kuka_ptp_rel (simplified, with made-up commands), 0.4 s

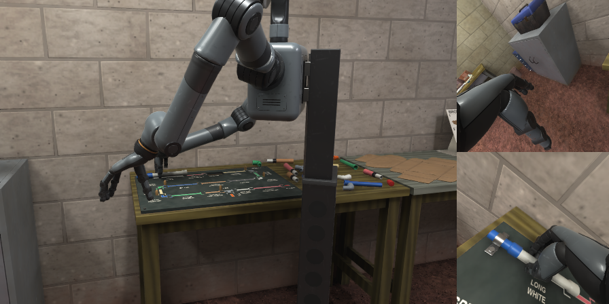R joints 30 22 -47 67 1 -79 104, 625 -226 30, 3 2 -100, 53 -85 0, 13, tips 17 31 123, 25 60 125, 6 60 124, -14 43 56. L joints 20 121 -78 122 -31 -11 138, 386 452 181, 0 1 -100, -99 -13 0, 96, tips 17 13 122, 29 -106 123, 6 -107 125, -18 -107 121. Torso joints 780. Base. Camera -156 1357 543, 26 -94 -23, -96 -27 0

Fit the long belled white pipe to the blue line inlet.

R: PTP_REL {A1 1.67, A2 -1.35, A3 -0.24, A4 -2.73, A5 0.32, A6 0.60, A7 -0.03}
R: GRIP(0.2)
L: PTP_REL {A1 -0.07, A2 -0.01, A3 0.08, A4 0.02, A5 0.13, A6 -0.02, A7 -0.11}
